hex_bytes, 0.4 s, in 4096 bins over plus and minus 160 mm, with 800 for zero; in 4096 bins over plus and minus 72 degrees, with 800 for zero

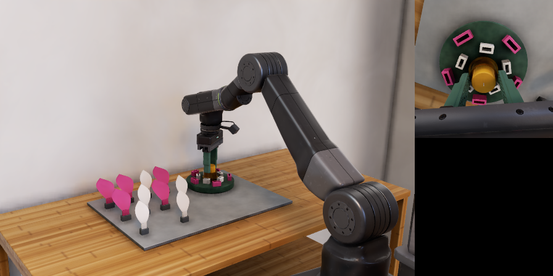R 18 553 1589, 1 100 0, -40 0 -92, 44. Base. Camera 1430, 0 27 96, 100 -1 0

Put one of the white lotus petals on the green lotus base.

7F484A6C77FD80381C993800800800
